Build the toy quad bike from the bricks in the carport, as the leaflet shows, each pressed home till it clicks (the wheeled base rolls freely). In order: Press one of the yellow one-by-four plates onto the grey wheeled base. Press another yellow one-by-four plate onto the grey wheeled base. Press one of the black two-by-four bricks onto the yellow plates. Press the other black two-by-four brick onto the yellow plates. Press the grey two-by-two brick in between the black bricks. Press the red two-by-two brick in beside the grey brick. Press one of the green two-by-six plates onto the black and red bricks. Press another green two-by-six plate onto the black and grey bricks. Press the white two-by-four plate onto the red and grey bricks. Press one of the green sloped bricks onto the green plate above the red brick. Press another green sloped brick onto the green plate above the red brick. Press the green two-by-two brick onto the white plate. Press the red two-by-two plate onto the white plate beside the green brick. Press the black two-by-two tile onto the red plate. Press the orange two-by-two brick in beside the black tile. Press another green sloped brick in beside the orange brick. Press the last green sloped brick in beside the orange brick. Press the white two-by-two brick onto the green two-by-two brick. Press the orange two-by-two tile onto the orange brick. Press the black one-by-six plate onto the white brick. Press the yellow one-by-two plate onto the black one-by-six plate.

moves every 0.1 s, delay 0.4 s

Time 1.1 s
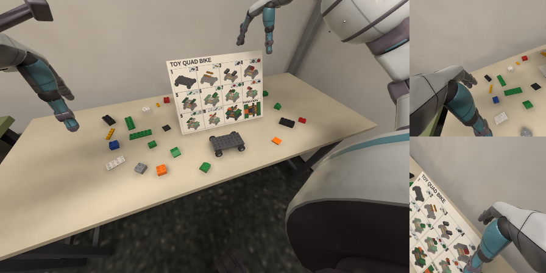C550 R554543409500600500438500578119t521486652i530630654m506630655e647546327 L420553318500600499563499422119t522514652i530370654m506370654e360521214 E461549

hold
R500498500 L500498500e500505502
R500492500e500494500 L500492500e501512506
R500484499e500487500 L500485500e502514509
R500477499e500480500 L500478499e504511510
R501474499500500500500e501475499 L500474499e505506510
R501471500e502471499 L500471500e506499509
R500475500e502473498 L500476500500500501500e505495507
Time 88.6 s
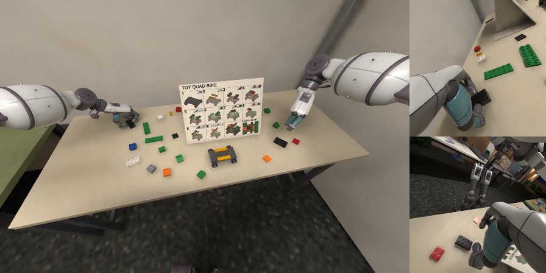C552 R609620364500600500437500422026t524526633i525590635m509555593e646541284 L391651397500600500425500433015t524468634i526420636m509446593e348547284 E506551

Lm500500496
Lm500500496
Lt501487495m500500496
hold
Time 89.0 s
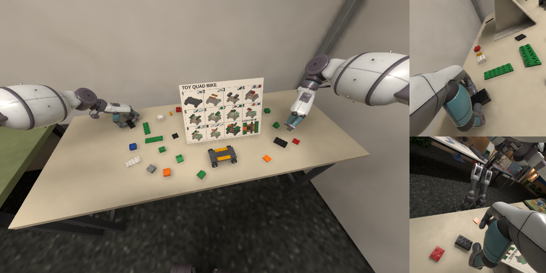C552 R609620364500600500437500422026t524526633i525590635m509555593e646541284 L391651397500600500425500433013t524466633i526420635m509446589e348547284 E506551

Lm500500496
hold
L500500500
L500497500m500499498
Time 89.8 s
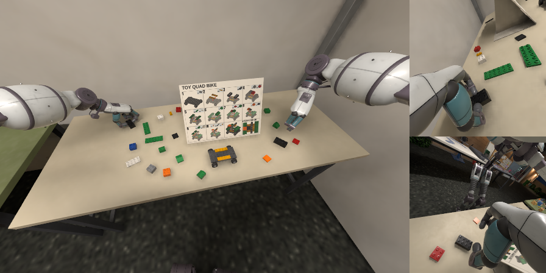C552 R609620364500600500437500422026t524526633i525590635m509555593e646541284 L391651397500600500425500433013t524466633i526420636m509446580e348547284 E506551

L500488500
L500480500
L501472499e496488495
L507465496500501500500e495485493
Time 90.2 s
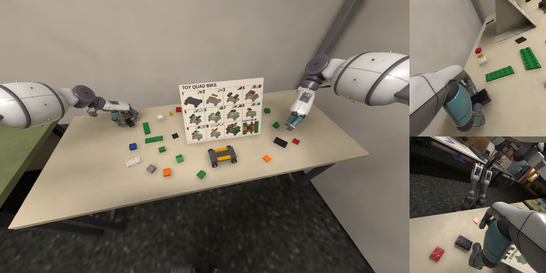C552 R609620364500600500437500422026t524526633i525590635m509555593e646541285 L391647397500600500425500433013t524466633i526420636m509445579e347546283 E506551

L517465491500502501500
L531475484501504501500
L543487479501505501500
L549496476501506500500e498494496
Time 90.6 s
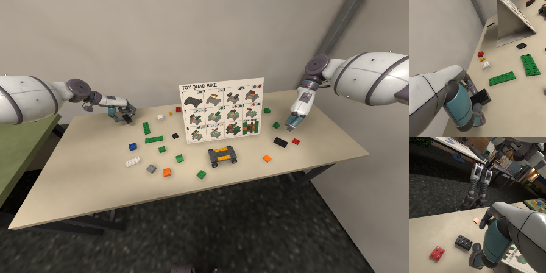C552 R609620364500600500437500422026t524526633i525590635m509555593e646541284 L392639397500600501425501433013t524466633i526420636m509445579e346543281 E506551

L550499476502506500500
L550500476502506500500
L550501474501506500500
L550500475501506500500e503496506
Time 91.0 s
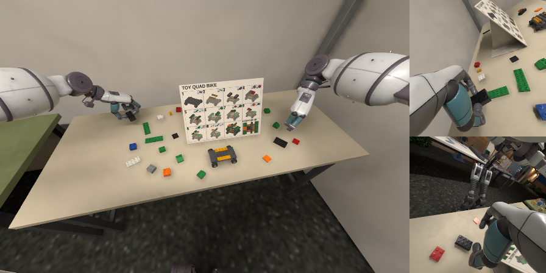C552 R609620364500600500437500422026t524526633i525590635m509555593e646541285 L405630390499600502422500438013t524466633i526420636m509445579e343539277 E506551

L550500475502506501500e504494508
L551500475502506501500e506496511
L551500475501506501500e507497513
L550500475501506500500e510495517
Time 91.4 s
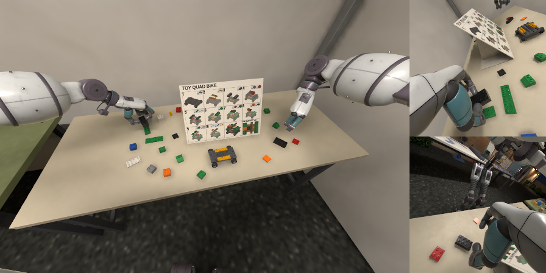C552 R609620364500600500437500422026t524526633i525590635m509555593e646541285 L425630380498600505417501444013t524466633i526420636m509445579e343539277 E506551

L550500475502507500500
L550500475502506501500
L551499475501506501500
L550501475501506500500e518498525
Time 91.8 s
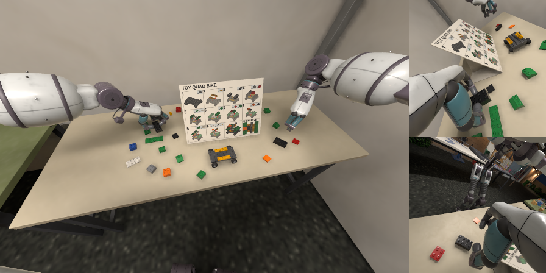C552 R609620364500600500437500422026t524526633i525590635m509555593e646541285 L446630370497600507413501451013t524466633i526420636m509445579e346536282 E506551

L550501475502506500500
L550500475502506501500
L550500474501506501500
L550500475501506501500e527504530
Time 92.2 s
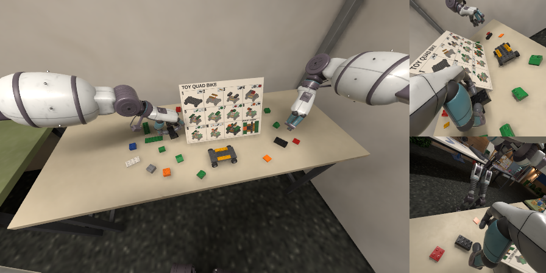C552 R609619364501600500437500422026t524526633i525590635m509555593e646541284 L466629359496599510409501459013t524466633i526420636m509445579e351535290 E506551

L550500475502506501500e531505531
L550500475502506501500e533507531
L549502475502506501500e534510530
L544508478501506501500e535512528
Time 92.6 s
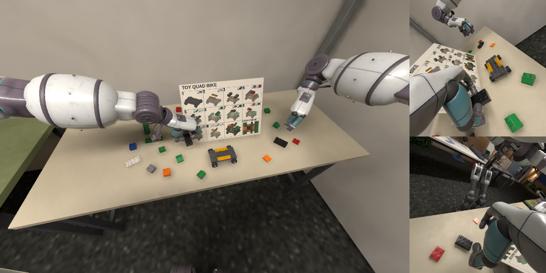C552 R609620364501600500437500422026t524526633i525590635m509555593e646541284 L486630349496599513406500467013t524466633i526420636m509445579e360536301 E506551

L536514482501505500500e531516522
L521520490e519517513
L507520496
L499513500
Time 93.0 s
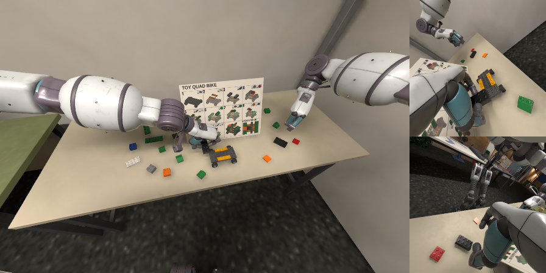C552 R609620364501600500437500422026t524526633i525590635m509555593e646541285 L506630339494599516403499475013t524466633i526420636m509445579e374539314 E506551

hold
hold
hold
L501503501497502502500
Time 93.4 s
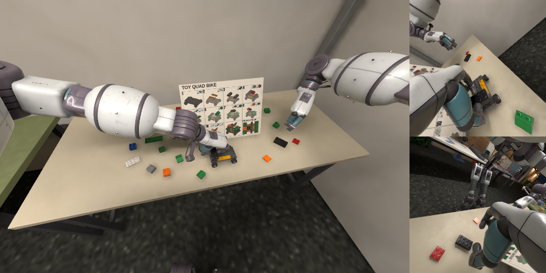C552 R608620364500600500437500422026t524526633i525590635m509555593e646541284 L514638335495599516402498478013t524466633i526420636m509445579e383545320 E506551

L501506503494504503500
L501507503494503502500
L501506501
L501504500
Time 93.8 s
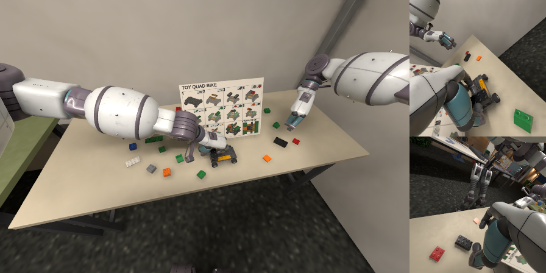C552 R609620364500600500437500422026t524526633i525590635m509555593e646541284 L514638335495599516402499478013t524466633i526420636m509445579e382546320 E506551

hold
L501500500
L502500500
L502501501
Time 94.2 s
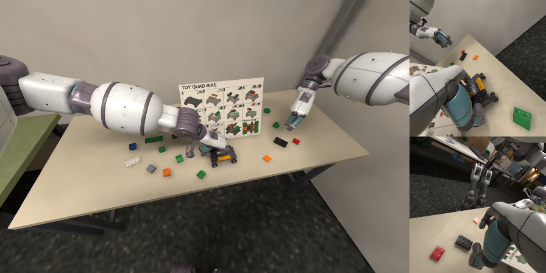C552 R608620364500600500437500422026t524526633i525590635m509555593e646541284 L514641336493599510402495482013t524466633i526420636m509445579e385543322 E506551

L501503501
L499503501
L499501501
L499500502
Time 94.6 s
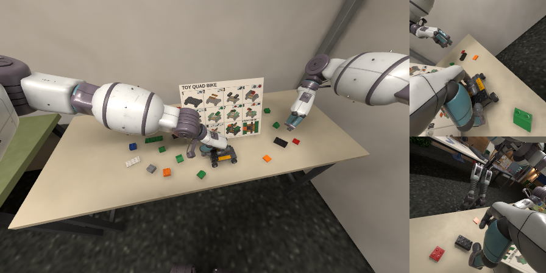C552 R609620364501600500437500422026t524526633i525590635m509554593e646541284 L515641336493599510402495482013t524466633i526420636m509445579e386543322 E506551

hold
L500501500
L501501498
L500500499
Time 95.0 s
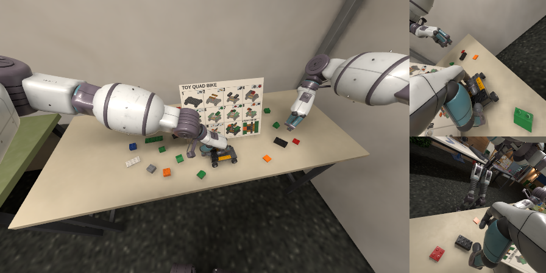C552 R609620364501600500437500422026t524526633i525590635m509555593e646541284 L514642336493599510402495482013t524466633i526420636m509445579e386544322 E506551

L500501501
L499501502497501500500
L499502503493501499500
L499503503491500498500
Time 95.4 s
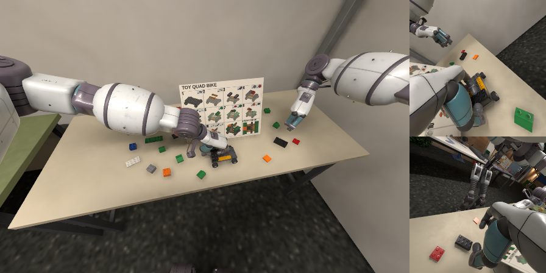C552 R609620364500600500437500422026t524526633i525590635m509555593e646541284 L515642336493599510402495482013t524466633i526420636m509445579e386544322 E506551

L500503503492500498500e503493502
L499504503492500499500
L499505502493500499500
L500506501
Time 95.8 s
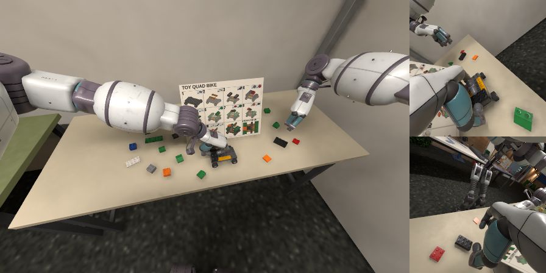C552 R609620364501600500437500422026t524526633i525590635m509555593e646541285 L514642337494600504402495483013t525466633i526420635m509445579e387542323 E506551

L500506500
L499508500
L499509500499500501500
L499510500
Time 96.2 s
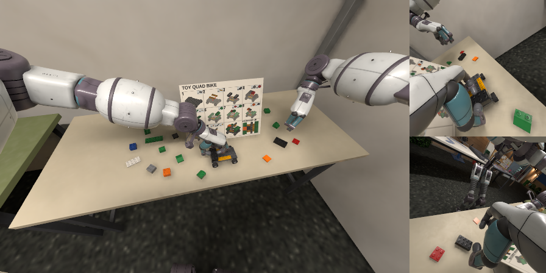C552 R608620364500600500437500422026t524526633i525590635m509555593e646541285 L515642337497600494401496483013t525466633i526420635m509445579e388540324 E506551

hold
L498507500
L498505500
hold
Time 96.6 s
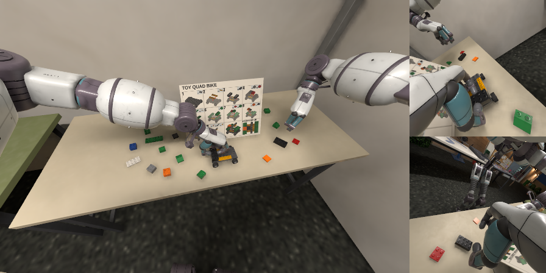C552 R609620364501600500437500422026t524526633i525590635m509555593e646541285 L515643337497600494401496484013t525466633i526420635m509445579e388541324 E506551

hold
L500502500
L501500500500500500500e501496501
L501498500
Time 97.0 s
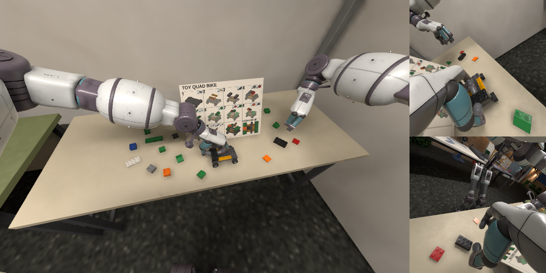C552 R609620364500600500437500422026t524526633i525590635m509554593e646541285 L515643337497600494401496484013t525466633i526420635m509445579e388541324 E506551

L500497500
hold
hold
hold
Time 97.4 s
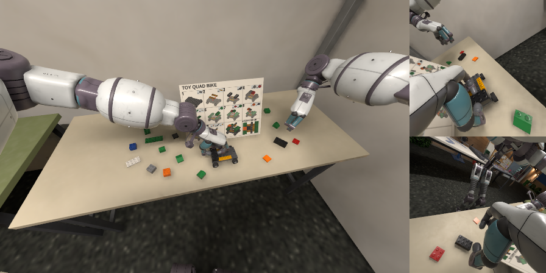C552 R609620364500600500437500422026t524526633i525590635m509555593e646541284 L515642337497600494401496484013t525466633i526420636m509445579e388540323 E506551

hold
L500502500
L500503500
L500504500
hold
L500503500
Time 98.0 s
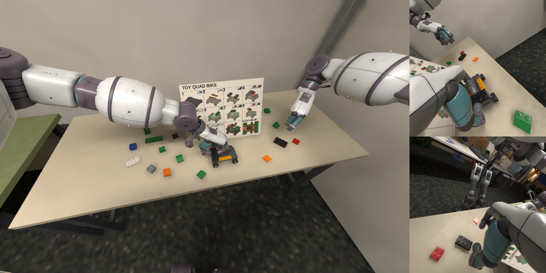C552 R609620364500600500437500422026t524526633i525590635m509555593e646541284 L515642337497600494401496484013t525466633i526420636m509445579e388539323 E506551

hold
hold
hold
L500502500t500494498i501508497
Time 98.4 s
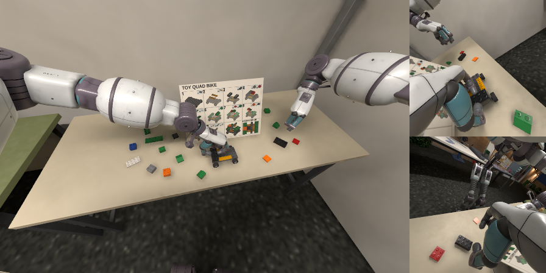C552 R609620364501600500437500422026t524526633i525590635m509555593e646541285 L515642337497600494401496484013t525466633i526420636m509445579e388540324 E506551

L500501500t501500500i500501500
Lt500501500i500499500
L500501500t500501500
L500498500t500501500i500499500
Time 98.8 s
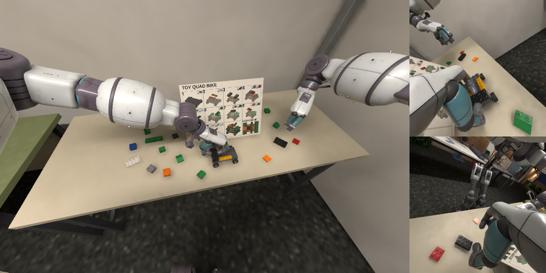C552 R609620364501600500437500422026t524526633i525590635m509555593e646541285 L515642337497600494401496484013t525466633i526420636m509445579e388540324 E506551

L500496500t500502500i500499500
L500493500t500506502i499495500m500500501
L500493500t500507500i499492499m500501507
L500492500t500504499i500495499m500500507
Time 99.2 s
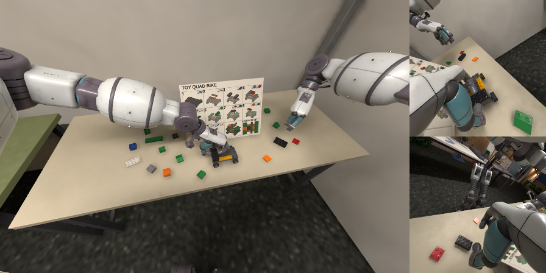C552 R609620364500600500437500422026t524526633i525590635m509555593e646541285 L515642337497600494401496484015t525467633i526418636m509445579e388540324 E506551

L501493500t500499499m500500507
Li500501500m500500507
Lm500501506
L500500500m500500504
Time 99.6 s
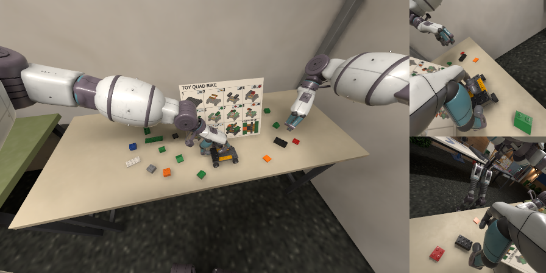C552 R609620364500600500437500422026t524526633i525590635m509555593e646541284 L515640337497600494401496484023t525473634i525413636m509445581e388539323 E506551

Lm500500502
L500500500501500500500t500499500i500502500
L500500500502500499500t500496500i501505500
L500500499502499498500t500495500
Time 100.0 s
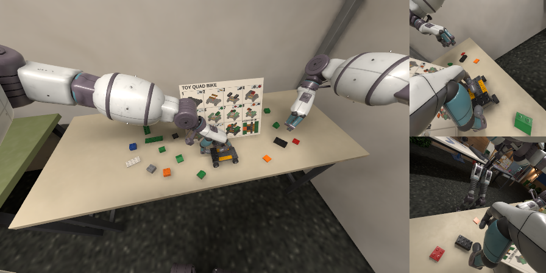C552 R609620364500600500437500422026t524526633i525590635m509555593e646541285 L515638337497600494401496484023t524472633i525412635m509446591e387538323 E506551

L500500499501499498500i501505500
Li500505500
L500501500501500499500t499498500i500505500
L501501500502500498500i500505500
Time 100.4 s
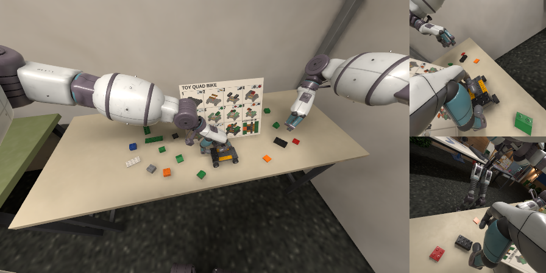C552 R609620364500600500437500422026t524526633i525590635m509555593e646541284 L515638337497600495401496484020t525471633i525414635m509446592e387538323 E506551

L501501500503499497500t500497500i501505500
L500500500502499497500t500497500i500505500
L500500499502499497500t500496500i500505500
L500500499502500497500t500496500i501505500
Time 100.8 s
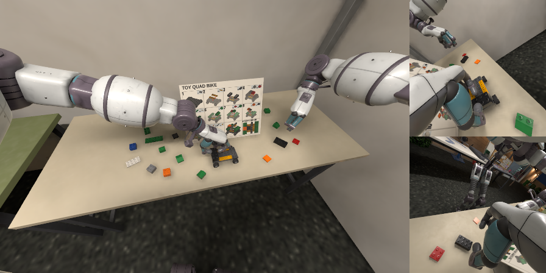C552 R609620364500600500437500422026t524526633i525590635m509555593e646541285 L515638337499600497402499483012t524466634i526421635m509446592e386539322 E506551

Lt500496500i501505500
L500501501t500496500i501505500
L501503501t500496499i500505500e501500501
L500505500t500495499e502501501
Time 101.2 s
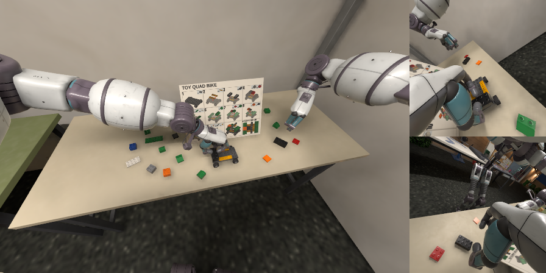C552 R609620364500600500437500422026t524526633i525590635m509555593e646541285 L516638337503600500402503482006t524463634i527427635m509446592e384541321 E506551

L500507500t500496500e502502501
L499510500t500496501e502505501
L499511500t500496500e502506501
L499514500t500499499i500501500
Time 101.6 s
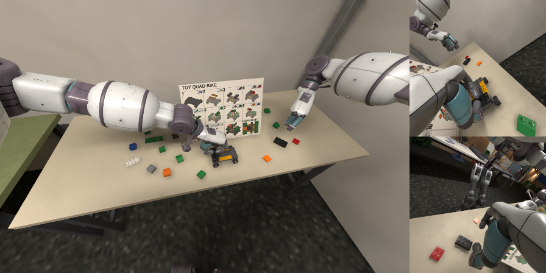C552 R609620364500600500437500422026t524526633i525590635m509555593e646541285 L516639337505600501402505482000t524458633i528433635m509446592e383542320 E506551

L499516500t501499499i501502500m500500498
L498518500t501499500i501503500m500500496
L498520500t501498501i500503501
L497522500500500501500t501497501m500500496
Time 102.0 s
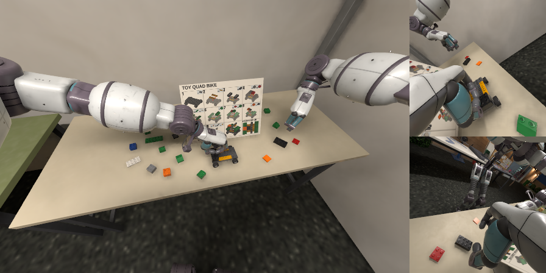C552 R609620364501600500437500422026t524526633i525590635m509555593e646541285 L516639337505600501402505482000t524453632i528435634m509446592e383543321 E506551

L497522500
Lt501496501i500504501m500500497
L497522500
hold
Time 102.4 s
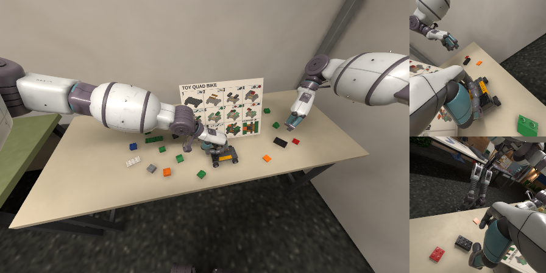C552 R609620364501600500437500422026t524526633i525590635m509555593e646541285 L517640338506600501402506482000t524452630i529436632m509446589e384543321 E506551

L497519500t501495500i500505500m500500498
L497517500
L497514500t502494499i501506499m500500498
L497512500
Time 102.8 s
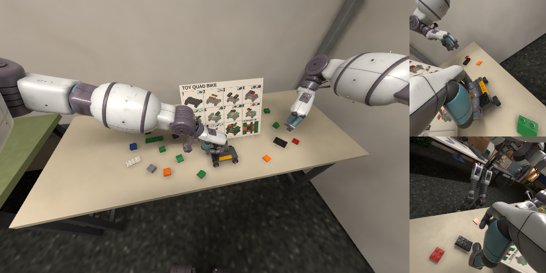C552 R609620364501600500437500422026t524526633i525590635m509555593e646541285 L517640338506600501402506482000t524452630i529437631m509446586e384543322 E506551

L498509500t502493499i501507499m500499498
L498507500t502492498
L499505500i501507498m500499498
L499503500t502491497i501507497
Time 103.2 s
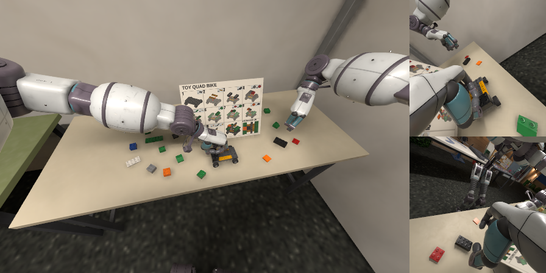C552 R609620364501600500437500422026t524526633i525590635m509555593e646541285 L517640337505600501402505482000t524452630i529437631m509446584e384543321 E506551

Lt502490496i501508496
Lt502489496i502509496m500500499
Lt502489495m500500498
hold
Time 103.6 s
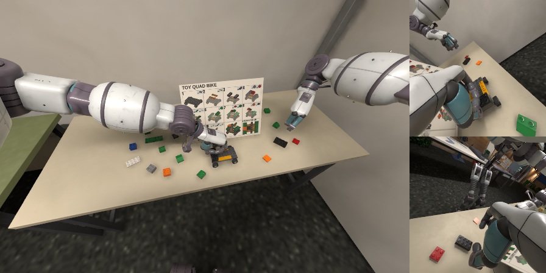C552 R609620364500600500437500422026t524526633i525590635m509555593e646541285 L516640337505600501402505482000t524452631i529438632m509445582e383543321 E506551

Lt502488495
L500502500t501496498i500501499m500501503
L500500500t501508501i498486501m500500507
L499498500t501519501i497474502m499501512
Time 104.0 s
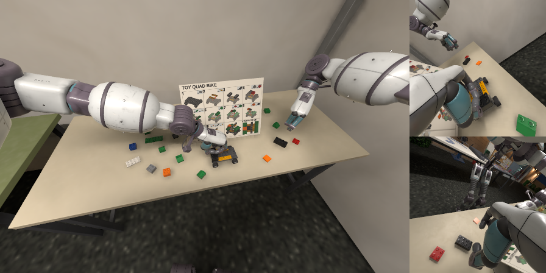C552 R609619364500600500437500422026t524526633i525590635m509555593e646541285 L516640337505600501402505482000t524452632i528438633m509444580e383543320 E506551

L499495500t500521502i497477502m499501510
L497493499500500501500i498485501e500490500
L495492499i499495500e499489499
L493490499500500502500
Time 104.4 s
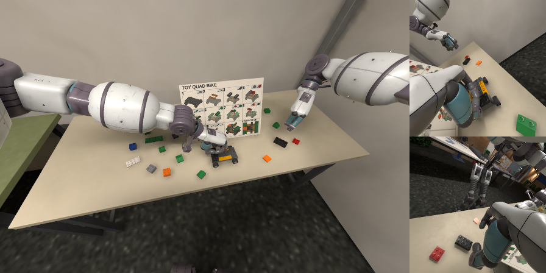C552 R609620364500600500437500422026t524526633i525590635m509555593e646541284 L516639337505600501402505482000t524453632i528434633m509445582e383543320 E506551

L491489498499500503500
L490488498499500503500
L490489498499500502500
L494493499
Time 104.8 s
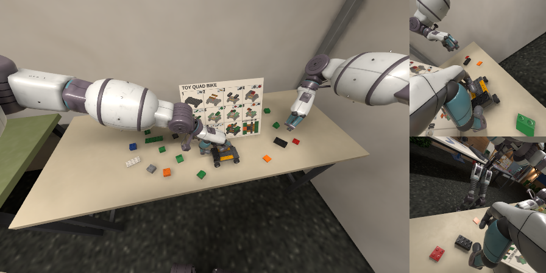C552 R608620364500600500437500422026t524526633i525590635m509554593e646541285 L515637337504600501402504482024t524473633i525410635m508446592e382540320 E506551

L498497500500500501500
hold
hold
L509507502
